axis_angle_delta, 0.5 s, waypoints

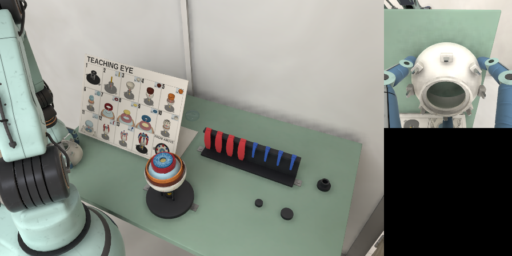R 211 278 823, 0 0 -100, 50 87 0, 109, tips 0 -65 148, 53 29 147, -54 30 147. Base. Camera -224 -506 1646, 62 36 -70, 45 -89 -6

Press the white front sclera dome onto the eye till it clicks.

position: 3.1 -15.3 10.2; gripper: 9.4; thumb: 0.0 2.2 0.0; index: -3.1 -1.7 -0.4; middle: 3.3 -1.8 -0.4
base: 0.0 0.0 0.0
